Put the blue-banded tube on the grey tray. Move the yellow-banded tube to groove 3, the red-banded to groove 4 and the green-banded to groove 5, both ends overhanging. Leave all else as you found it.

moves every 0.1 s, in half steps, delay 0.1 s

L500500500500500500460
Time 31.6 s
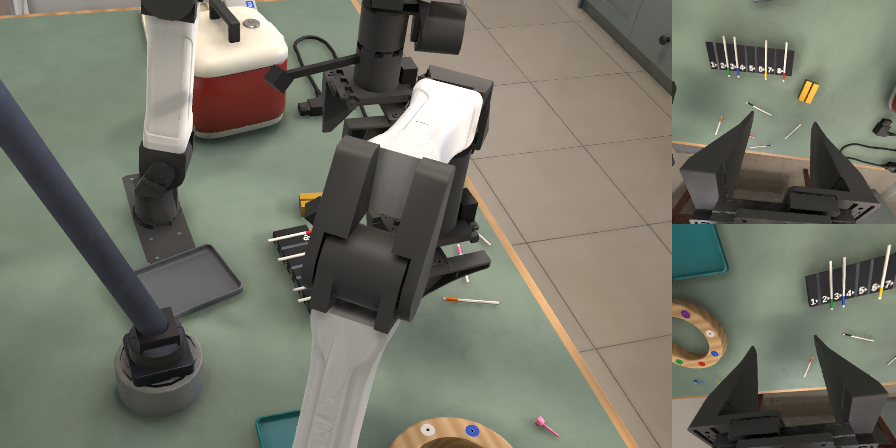C541 R529677421499600497464502593075 L513664472498600500464500593075

R504500495 L498502491500500500460
R510500488 L497508480500498500460
R524500474 L496518457501496498467
R541498460 L494530434501494496500
R555496445 L492540412501494496500
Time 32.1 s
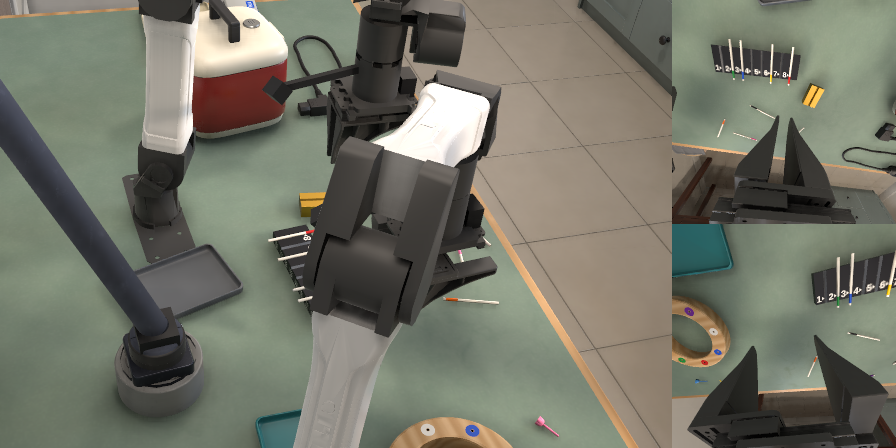C541 R533678417499600497464503593075 L512667465499600500462500593014

R564496437 L492548404501492496500
R561498439 L493558409502492494500
R551498444 L496572426501492496500
R537500457 L496582449502494499500
R528500468 L497582468502494499500
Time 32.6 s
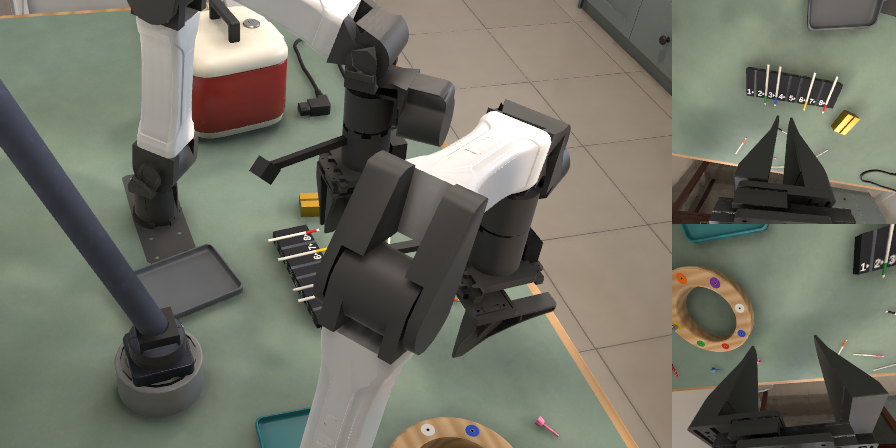C541 R546678404498600497464502593075 L511683445503600500457501590014

R518500482 L497572482
L496556491501496498500
R503498497 L497544497
L498532501
L498520501
